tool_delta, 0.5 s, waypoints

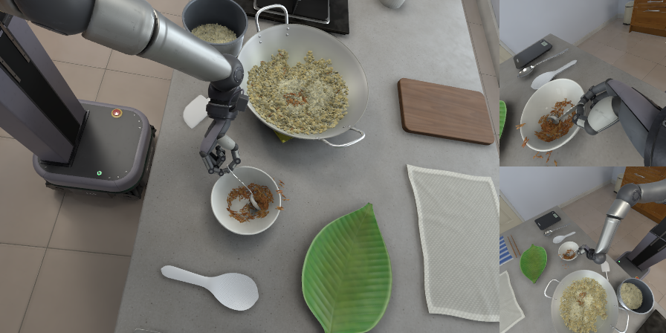R 52 601 220, 58 52 -63, -81 37 -44, 0, tips 14 32 90, 17 42 91, 5 38 52, -8 37 47. Camera 682, 14 92 36, 99 -15 0

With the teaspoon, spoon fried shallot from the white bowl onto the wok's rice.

R483471500480516542500t503508496i501493496m500500500r500500500
